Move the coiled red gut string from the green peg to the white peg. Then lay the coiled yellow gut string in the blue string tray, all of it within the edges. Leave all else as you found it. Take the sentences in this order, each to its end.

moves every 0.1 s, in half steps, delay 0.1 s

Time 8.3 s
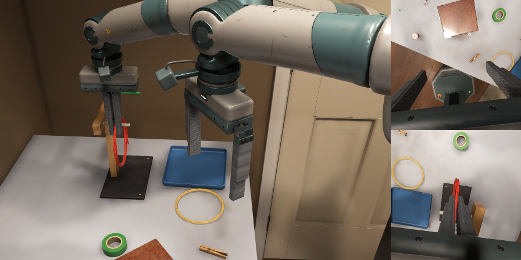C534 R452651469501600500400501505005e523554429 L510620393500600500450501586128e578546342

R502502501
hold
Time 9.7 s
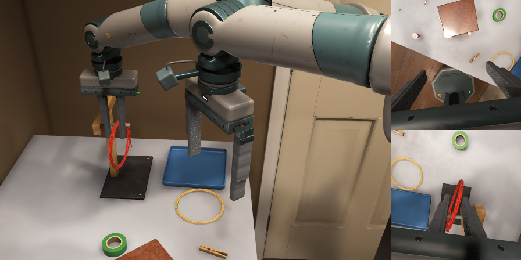C534 R452653469500600500400500506026e522555429 L510620393500600500450501586128e578546342

R502478499
R504454499
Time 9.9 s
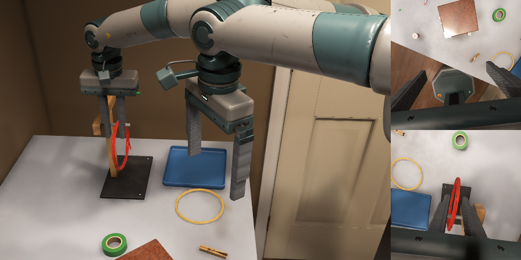C534 R452653469500600500400500506026e522555429 L510620393500600500450501586128e578546342

R518432501500502500500
R538420504500508500500
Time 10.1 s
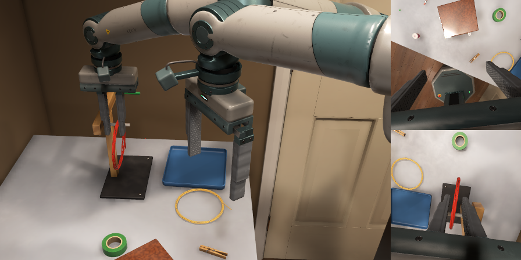C534 R452649469500600500400500506026e523554429 L510620393500600500450501586128e578546342

R571440507500516500500
R601474509500524500500e551462460
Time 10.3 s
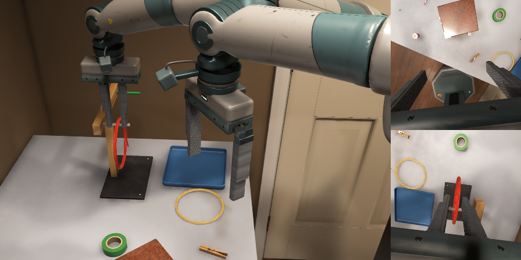C534 R454643469500600500400500508026e525551429 L510620393500600500450501586128e578546342

R619516512500530500500e548480453
R623546513500534500500e540496455
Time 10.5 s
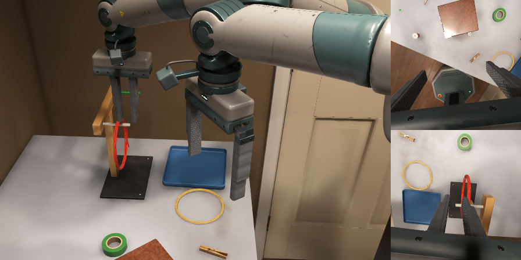C534 R462641470500600499401500514026e529547426 L510620393500600499450501586128e578546342

R615572513502534499500e526516458
R601590511502530499500
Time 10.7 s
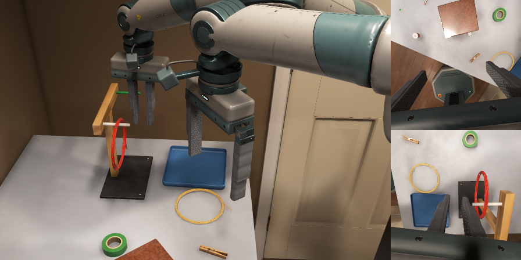C534 R472645471499600499403499524026e533545422 L510620393500600500450501586128e578546342

R584606511502526499500
R568618509501522498500
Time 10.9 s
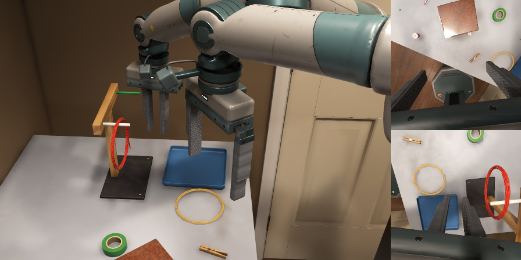C534 R479653472499600500405500532026e535547419 L510620393500600500450501586128e578546342

R552626506501520498500e469564498
R540630505500518500500e461556514
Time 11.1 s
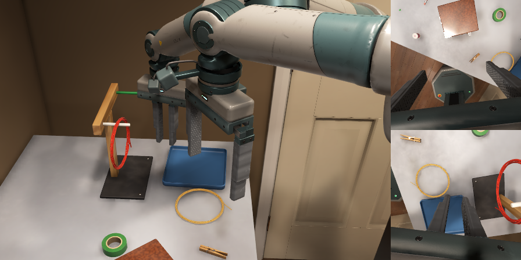C534 R484662473500600500407500537026e534551417 L510620393500600500450501586128e578546342

R534630503500518500500e459552522
R531626502500516500500e457548527
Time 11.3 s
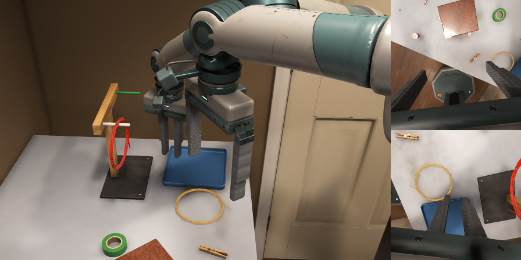C534 R487673473500600500409500542026e531555418 L510620393500600500450500586128e578546342

R528610504500514500500e460552526
R520586502500512500500e466538526
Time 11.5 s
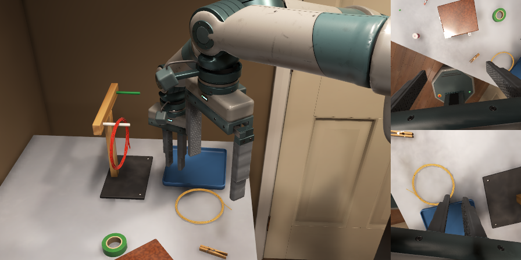C534 R490683474500600500411500546026e528559420 L510620393500600500450501586128e578546342

R515556500e476526520
hold
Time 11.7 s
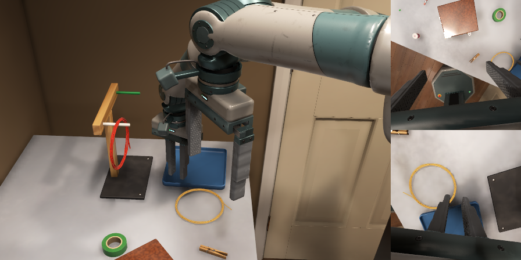C534 R491690474500600500413501549026e525562422 L510620393500600500450501586128e578546342

R506510500
hold
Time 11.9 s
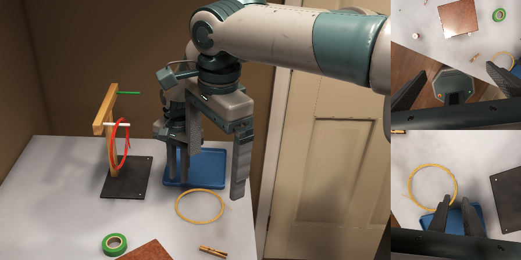C534 R491693474500600500413501550026e523563424 L510620393500600500450501586128e578546342

hold
hold
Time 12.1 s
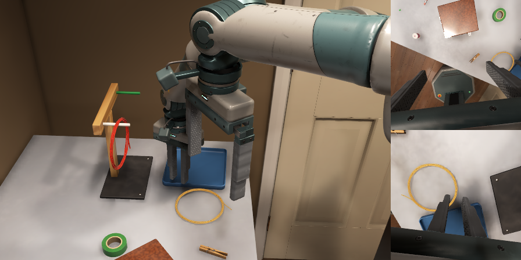C534 R492693474500600500413500550026e523563424 L510620393500600500450500586128e578546342

R502518501502500501509e499530489
R501538502e493554490
R503564503e489582487
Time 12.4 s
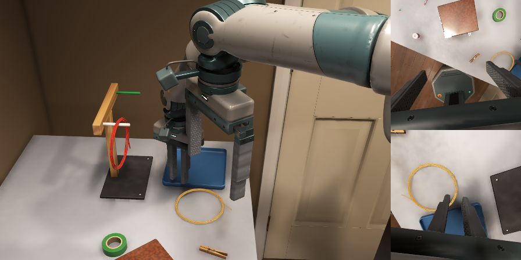C534 R491693474500600500413500550026e523564424 L510620393500600500450501586128e578546342

R502578501499500502500e485588494
R502576499e490582493
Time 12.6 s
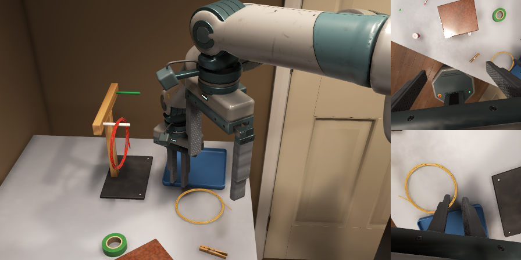C534 R491698474500600500413500550026e522569422 L510620393500600500450500586128e578546342

R502564499e493576494
R502548501e502568486
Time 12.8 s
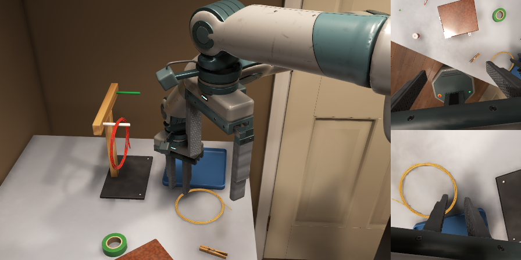C534 R492704474500600500413500550035e521576422 L510620393500600500450501586128e578546342

R504536501e504556487
R504522499e506538487
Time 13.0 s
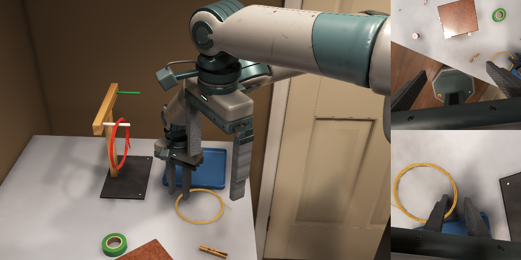C534 R491709474500600500413500550035e521581421 L510620393500600499450501586128e578546342

Re504524493
hold
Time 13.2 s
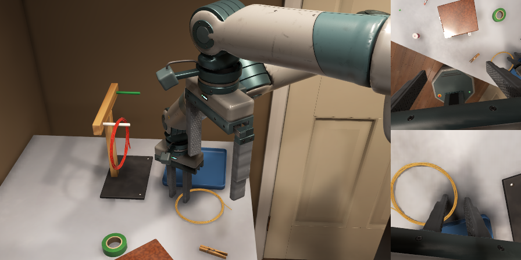C534 R492711474500600500413500550035e521584420 L510620393500600500450500586128e578545342

hold
hold
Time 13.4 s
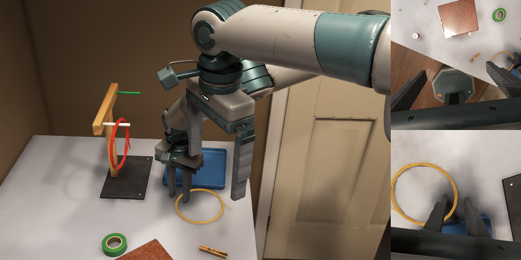C534 R492711474500600500413500550034e522585420 L510620393500600500450500586128e578546342

hold
R502502501
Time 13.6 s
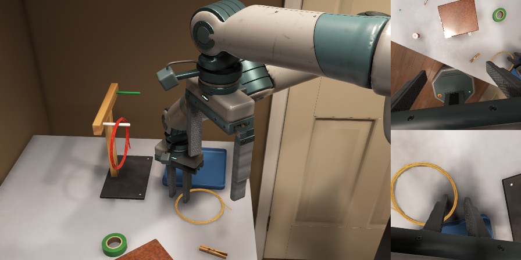C534 R492711474500600500413500550034e522585420 L510620393500600500450500586128e578546342

R502496501
hold
hold
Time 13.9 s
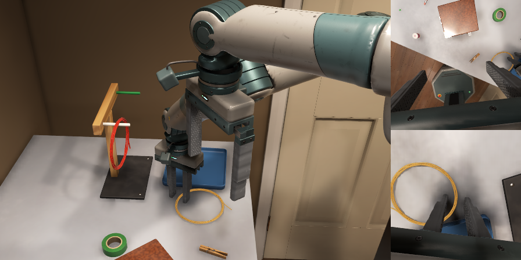C534 R492711474500600500413500550034e522585419 L510620393500600500450500586128e578546342

hold
R502496499
hold
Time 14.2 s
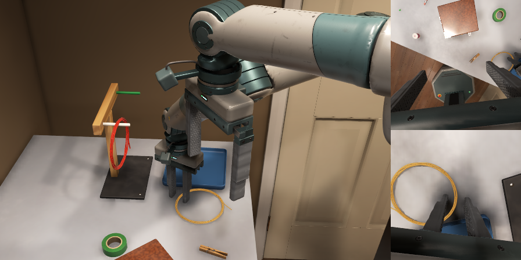C534 R492711474500600500413500550035e522585419 L510620393500600499450501586128e578546342

hold
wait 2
R502498501500500500465
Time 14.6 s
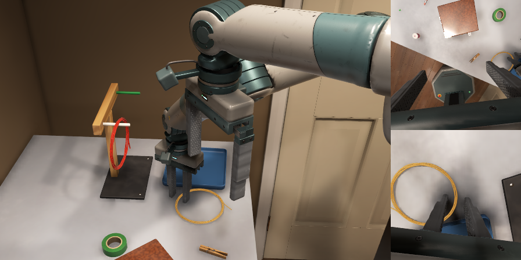C534 R492711474500600500413500550035e522585419 L510620393500600500450501586128e578546342

hold
hold
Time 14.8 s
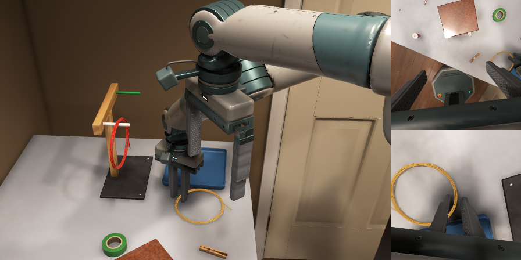C534 R491711474500600500413500550008e522585419 L510620393500600500450501586128e578546342

hold
Re504512493
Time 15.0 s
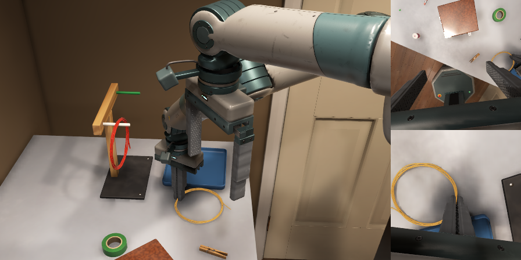C534 R491711474500600500413500550002e522585419 L510620393500600500450501586128e578546342

Re514532479
Re524552465
